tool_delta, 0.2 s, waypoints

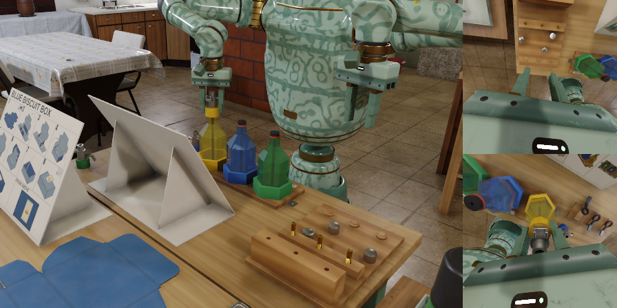R -55 389 1180, 0 100 0, -99 0 13, 40. L 264 283 798, -2 100 0, -62 -1 78, 39. Base. Camera 590, 0 42 91, 100 -1 0

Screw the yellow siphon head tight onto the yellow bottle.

R498500502500500500490 L500499499 B500500500
